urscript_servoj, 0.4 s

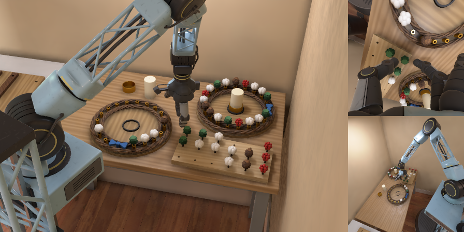R joints 34 50 36 113 -51 36 -9, 658 -53 121, -1 0 -100, 69 72 0, 38, tips 0 -32 175, 30 125 157, 0 30 177, -30 123 158. Torso joints 623. Base. Camera -499 -821 1271, 63 44 -64, 57 -82 1
servoj([0.5855, 0.8680, 0.6326, 1.9654, -0.8859, 0.6201, -0.1594])
rq_move(191)
set_thumb([0.000, -0.032, 0.175])
set_index([0.030, 0.125, 0.157])
set_middle([0.000, 0.030, 0.177])
set_ring([-0.030, 0.123, 0.158])
set_torso([0.623])
set_base([0.000, 0.000, 0.0000])

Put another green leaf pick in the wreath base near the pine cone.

servoj([0.6278, 0.9041, 0.6592, 1.9211, -0.9065, 0.6556, -0.3011])
rq_move(192)
set_index([0.030, 0.124, 0.156])
set_ring([-0.030, 0.125, 0.156])
set_base([0.000, 0.000, 0.0002])
